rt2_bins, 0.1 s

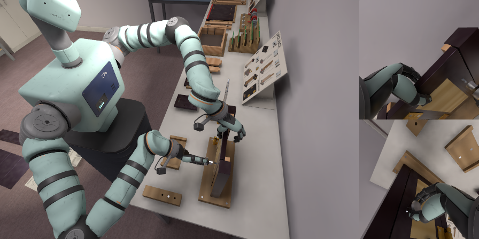R 506 -139 220, 100 0 -2, -2 36 -93, 22, tips 14 22 104, 20 56 105, 6 57 105. L 571 -61 279, 0 0 -100, -100 0 0, 38, tips 13 -13 105, 18 -63 105, 4 -64 105. Base. Camera 516 -396 795, -20 58 -79, 96 26 -6

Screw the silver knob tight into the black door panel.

0 129 128 128 128 128 128 234 128 128 128 128 128 128 128 128 128 128 128 128 128 128 128 182 128 128 128 128 128 128 128 128 128 128 128 128
